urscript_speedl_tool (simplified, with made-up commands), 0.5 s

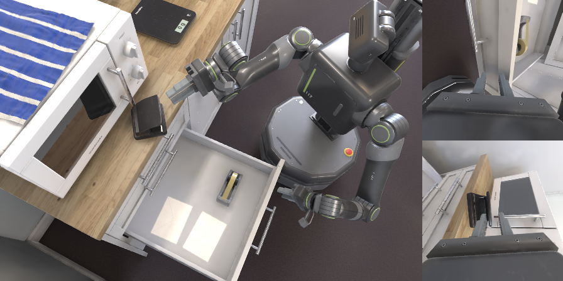R -103 751 483, -82 25 -51, -25 -97 -6, 28. L 296 1186 317, -58 71 41, -57 -71 41, 28. Camera 1276, 1 91 42, 100 -1 0

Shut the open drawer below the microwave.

right: speedl(in_tool([0.001, 0.001, 0.001, 0.00, 0.00, 0.00]), a=5)
right: rq_move(255)
left: speedl(in_tool([0.010, 0.040, 0.041, 0.00, 0.00, 0.00]), a=5)
left: rq_move(191)
